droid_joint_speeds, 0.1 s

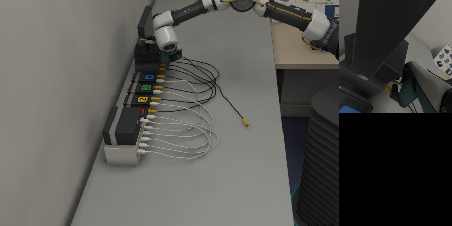R joints -41 134 50 -68 81 -68, 469 -631 891, 0 -6 -100, -64 -77 5, 3, tips 17 34 106, 18 61 108, 7 44 70, -10 41 62, -21 39 58. Torso joints 193. Base. Camera 1203 673 1815, -38 -69 -62, -84 53 -8

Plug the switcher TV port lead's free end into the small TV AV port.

[0.06, -0.01, 0.06, -0.04, 0.01, 0.03, 0.91, 0.000, 0.000, 0.000, 0.000, 0.000, 0.000, 0.000, 0.000, 0.000, -0.004, -0.003, 0.016, 0.000, 0.000, 0.000, 0.000, 0.000, 0.000, 0.00]
